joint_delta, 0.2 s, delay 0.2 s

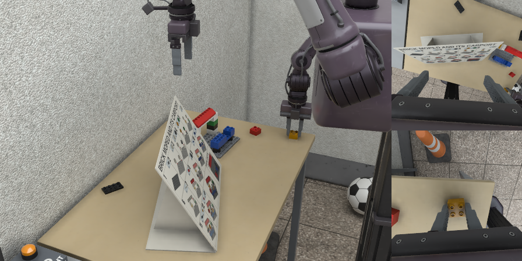R joints 55 102 -116 116 -30 -16 7, 173 -453 21, 0 0 -100, -100 7 0, 31. L joints 152 -4 -138 90 -35 62 -172, 483 -11 446, 0 0 -100, 0 -100 0, 110. Torso joints 877. Base. Camera 183 1153 902, 20 -85 -48, -98 -22 -1

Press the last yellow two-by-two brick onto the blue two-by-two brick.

R511520532521453504516470 B500500500
